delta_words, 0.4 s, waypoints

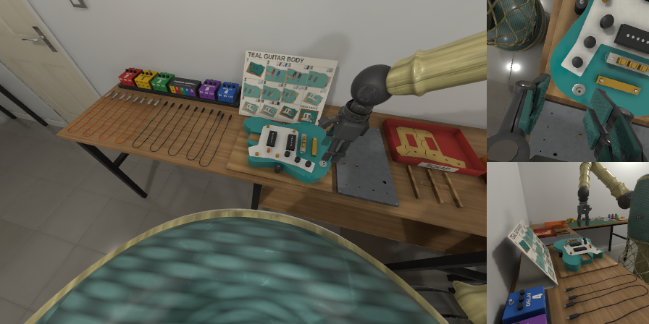R 294 454 368, 0 100 1, 25 -1 97, 56. Base. Head 7 55. Camera 637, 0 82 57, 100 0 0

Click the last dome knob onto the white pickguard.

R right 75 up 20 near 35 tipnear 1 open 37 B500500501 E500500
